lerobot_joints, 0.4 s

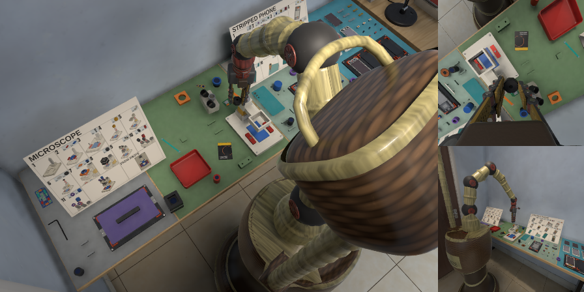R joints 27 10 32 98 1 40 -166, 494 -232 998, 0 1 -100, 67 75 1, 32. Torso joints 277. Base. Camera 42 404 2092, 29 -35 -89, -73 -68 3
{"j1.pos": 27.0, "j2.pos": 9.5, "j3.pos": 32.4, "j4.pos": 98.0, "j5.pos": 1.0, "j6.pos": 39.9, "j7.pos": -166.0, "grip.pos": 24, "t1.pos": 276.9, "forward.pos": 0.0, "left.pos": 0.0, "turn_left.pos": 0.0}

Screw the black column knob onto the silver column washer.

{"j1.pos": 31.6, "j2.pos": 12.8, "j3.pos": 31.6, "j4.pos": 94.2, "j5.pos": -0.3, "j6.pos": 41.0, "j7.pos": -166.4, "grip.pos": 0, "t1.pos": 276.8, "forward.pos": 0.1, "left.pos": 0.2, "turn_left.pos": 0.0}
